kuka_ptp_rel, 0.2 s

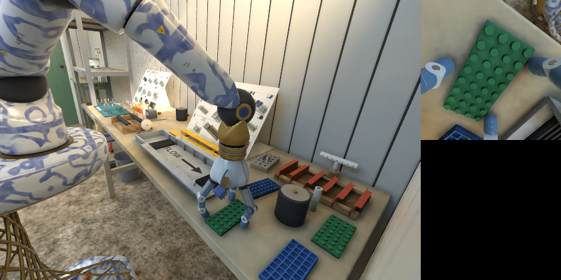R joints 76 55 36 90 -40 49 -116, 385 -407 15, 0 -1 -100, -4 100 -1, 88, tips 0 -52 147, 45 26 147, -45 26 147. Torso joints 578. Base. Camera 107 -655 348, 60 70 -38, 77 -64 4

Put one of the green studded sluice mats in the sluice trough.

GRIP(85.0)
SET_thumb({thumb_x 0.0, thumb_y 2.4, thumb_z 0.0})
SET_index({index_x -2.4, index_y -1.9, index_z -0.5})
SET_middle({middle_x 2.2, middle_y -1.1, middle_z -0.2})
